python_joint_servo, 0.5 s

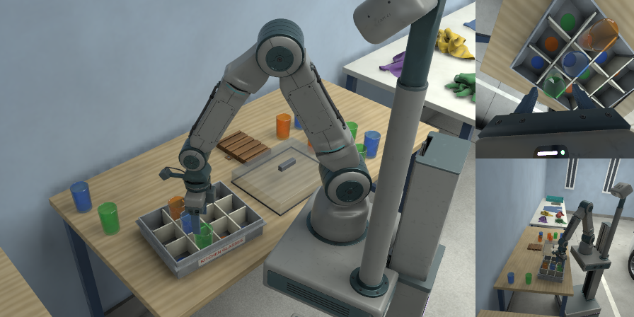R joints -32 21 -8 131 6 28 -1, 395 159 126, 0 0 -100, 37 -93 0, 69. Torso joints 600. Base. Camera -216 977 1076, 41 -69 -59, -86 -51 -1
arm.servo_j([-0.565, 0.372, -0.135, 2.284, 0.101, 0.488, -0.026])
arm.gripper.move(0.069)
torso.move(0.600)
base.move(0.000, 0.000, 0.000)

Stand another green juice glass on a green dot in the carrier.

arm.servo_j([-0.518, 0.571, -0.169, 1.844, 0.138, 0.739, -0.102])
arm.gripper.move(0.085)
